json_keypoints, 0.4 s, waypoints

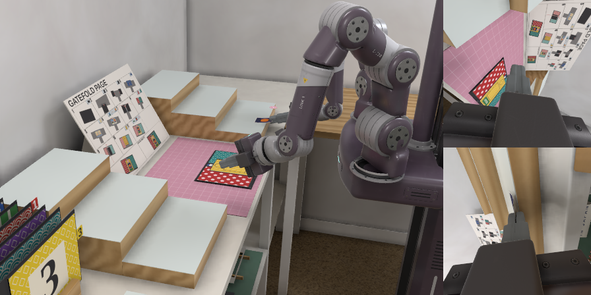R 393 -386 49, 96 -1 -28, -28 1 -96, 0. L 432 233 156, 78 -37 -50, 45 -22 87, 0. Base. Camera 190 1340 713, 21 -89 -41, -97 -23 2
{"right": {"points": [277.8, -384.6, 83.2, 395.7, -385.7, 58.9, 389.9, -385.6, 39.4]}, "left": {"points": [338.4, 277.4, 216.4, 436.7, 230.7, 165.0, 427.7, 235.0, 147.6]}, "base": [0.0, 0.0, 0.000]}

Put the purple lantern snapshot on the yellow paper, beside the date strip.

{"right": {"points": [283.3, -383.7, 105.2, 401.2, -384.8, 81.0, 395.5, -384.7, 61.6]}, "left": {"points": [337.9, 277.1, 216.7, 436.3, 230.4, 165.3, 427.2, 234.8, 147.8]}, "base": [0.8, 0.7, 0.000]}
